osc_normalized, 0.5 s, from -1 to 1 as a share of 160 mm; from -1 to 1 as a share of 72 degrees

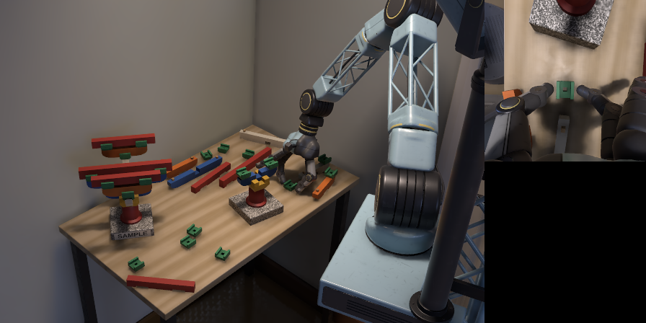R 483 -382 25, 12 32 -94, 96 -29 2, 43, tips 0 -34 176, 30 122 160, 0 32 178, -30 125 157. Camera -102 1186 1226, 36 -74 -56, -89 -45 1

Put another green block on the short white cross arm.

[-0.002, -0.001, 0.023, 0.000, 0.000, 0.000, 0.75, 0.000, 0.085, -0.011, 0.000, -0.022, 0.021, 0.000, -0.121, -0.024, 0.000, -0.025, 0.025]
